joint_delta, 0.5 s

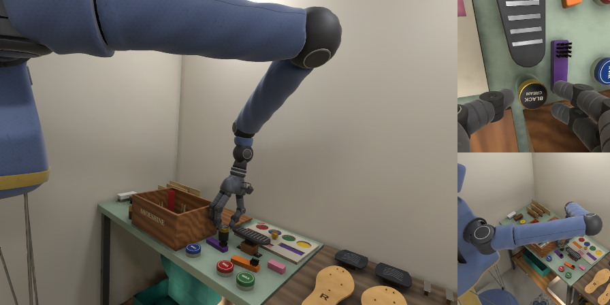R joints 98 45 -124 104 -66 12 -18, 660 -308 66, -23 6 -97, -94 25 24, 47, tips 0 -35 177, 15 33 178, -15 34 178. Torso joints 777. Base. Camera -38 -796 421, 81 57 -11, 58 -81 7

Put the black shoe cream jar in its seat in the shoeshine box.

R486497499492509491497501t500500500i500500500m500500500 B500500500
